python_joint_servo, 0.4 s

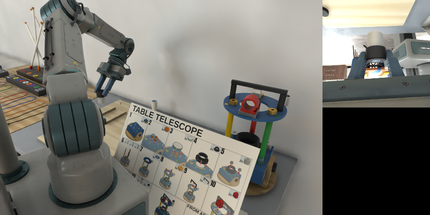R joints -74 54 -43 83 44 104 2, 311 396 217, -67 -21 -71, 31 -95 -1, 35. Torso joints 582. Base. Camera -87 -481 619, 56 69 -45, 78 -63 1
arm.servo_j([-1.290, 0.950, -0.759, 1.445, 0.760, 1.809, 0.041])
arm.gripper.move(0.035)
torso.move(0.582)
base.move(0.000, 0.000, 0.000)

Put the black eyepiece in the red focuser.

arm.servo_j([-1.373, 0.719, -0.927, 1.729, 0.598, 1.595, -0.095])
arm.gripper.move(0.026)
